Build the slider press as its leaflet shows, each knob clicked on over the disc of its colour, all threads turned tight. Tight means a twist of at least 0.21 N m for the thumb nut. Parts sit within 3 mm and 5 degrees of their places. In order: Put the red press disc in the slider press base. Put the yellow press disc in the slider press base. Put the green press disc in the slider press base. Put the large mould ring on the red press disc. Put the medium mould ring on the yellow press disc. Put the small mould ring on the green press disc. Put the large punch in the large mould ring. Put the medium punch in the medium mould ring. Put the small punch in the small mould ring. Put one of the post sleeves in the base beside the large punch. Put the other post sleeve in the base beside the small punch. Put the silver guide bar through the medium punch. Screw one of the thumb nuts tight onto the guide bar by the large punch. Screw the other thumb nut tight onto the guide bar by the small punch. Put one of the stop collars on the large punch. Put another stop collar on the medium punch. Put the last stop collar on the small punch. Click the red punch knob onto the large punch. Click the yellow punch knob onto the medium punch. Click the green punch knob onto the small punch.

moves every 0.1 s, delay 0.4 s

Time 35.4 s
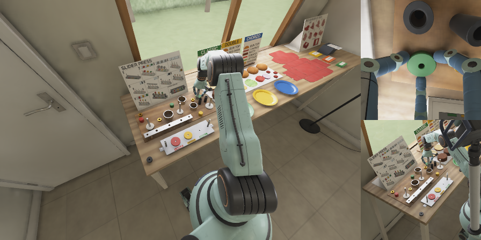C555 R536661422500600500401500484042t500473647i526515647m474516647e539561344 E470555

R500491500
R500481500
R500472499
R500467495
R499466488500501499500
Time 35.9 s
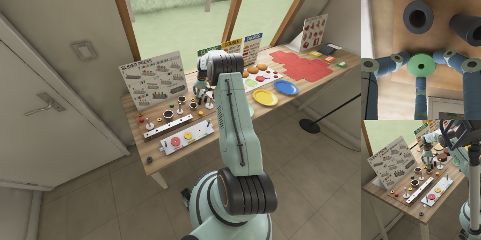C555 R536661422500600500401500484041t500473646i525514646m474515646e539561344 E470555

R498471476500502499500
R498479463499503500500
R498487455499503500500
R497492451500504500500
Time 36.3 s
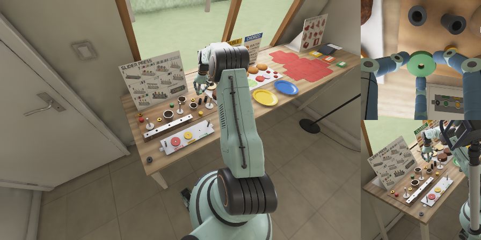C555 R536648420500600500401500484041t500473646i525514646m474515646e539554340 E470555

R497494450500504500500
R497495449499504500500
R496495450499504500500
R496495450499504500500
